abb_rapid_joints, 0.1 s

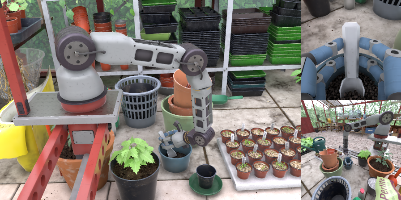R joints 71 99 76 -125 -65 94, 618 -286 325, 55 70 -46, 79 -61 2, 19, tips 19 -17 146, 18 19 146, -18 18 146, -18 -17 146. Torso joints 235. Base. Camera -613 -281 1200, 89 4 -46, 2 -100 -5
MoveAbsJ [70.8,98.7,75.9,-124.9,-65.5,93.9], vmax, fine, tool0;
g_MoveTo 19.3;
Set_thumb [18.6,-16.6,146.2];
Set_index [18.4,18.7,146.4];
Set_middle [-18.4,18.4,146.1];
Set_ring [-18.4,-16.9,146.1];
Set_torso [234.9];
Set_base [0.0,0.0,0.0];

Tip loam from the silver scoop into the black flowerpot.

MoveAbsJ [69.2,95.6,80.9,-123.1,-56.8,92.5], vmax, fine, tool0;
g_MoveTo 4.3;
Set_thumb [18.5,10.3,132.4];
Set_index [18.4,-19.8,124.7];
Set_middle [-18.4,-18.8,125.4];
Set_ring [-18.4,19.1,125.5];
Set_base [0.0,0.1,0.0];
